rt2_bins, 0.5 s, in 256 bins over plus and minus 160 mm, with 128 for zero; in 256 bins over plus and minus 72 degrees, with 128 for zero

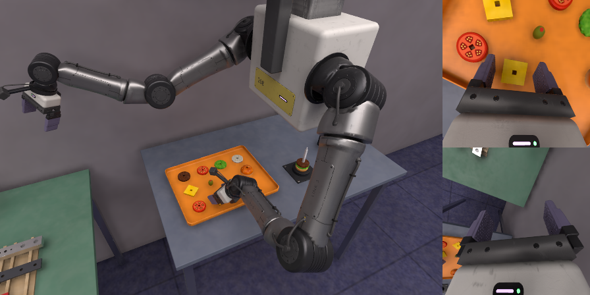R 767 -290 389, 44 -8 -89, 51 -80 33, 94. L 255 -35 37, 28 -61 -74, -91 -42 0, 71. Base. Camera 525 584 846, -32 -70 -64, -91 41 0

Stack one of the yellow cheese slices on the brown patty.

0 128 128 128 128 128 128 0 128 128 122 128 128 128 170 128 128 128
